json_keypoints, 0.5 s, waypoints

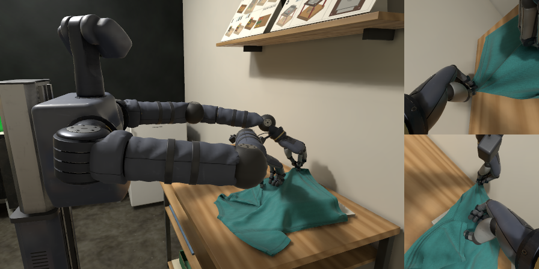R 617 62 875, 5 0 -100, 95 30 5, 30, tips 15 24 125, 21 69 125, 4 69 125, -13 70 122, -28 72 110. L 793 150 889, 31 8 -95, -61 78 -13, 0, tips 14 -44 124, 22 -53 127, 3 -44 123, -13 -47 122, -28 -49 109. Base. Camera 204 -758 1300, 19 95 -26, 98 -20 -1
{"right": {"points": [610.1, 61.7, 994.4, 592.9, 54.7, 873.3, 640.4, 69.7, 875.9], "thumb": [15.3, 24.4, 124.6], "index": [20.7, 69.2, 125.5], "middle": [4.1, 69.4, 125.4], "ring": [-12.9, 69.7, 121.9], "little": [-27.9, 71.7, 109.5]}, "left": {"points": [756.2, 141.0, 1002.7, 787.0, 158.3, 887.6, 799.1, 142.7, 890.3], "thumb": [13.5, -44.2, 123.9], "index": [22.4, -53.4, 126.6], "middle": [3.3, -43.7, 122.7], "ring": [-12.8, -46.8, 121.8], "little": [-27.6, -49.1, 109.0]}, "base": [0.0, 0.0, 0.000]}

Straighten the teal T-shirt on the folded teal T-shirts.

{"right": {"points": [607.9, 64.6, 988.9, 590.8, 57.6, 867.7, 638.2, 72.5, 870.4], "thumb": [15.5, 24.3, 124.6], "index": [20.7, 69.3, 125.5], "middle": [4.2, 69.5, 125.4], "ring": [-12.9, 69.8, 121.9], "little": [-27.9, 71.9, 109.5]}, "left": {"points": [756.1, 141.1, 1002.2, 786.9, 158.4, 887.1, 799.1, 142.7, 889.7], "thumb": [20.8, -82.5, 100.7], "index": [18.5, -26.2, 113.2], "middle": [5.5, -38.4, 119.5], "ring": [-12.8, -46.7, 121.8], "little": [-27.1, -49.3, 108.9]}}
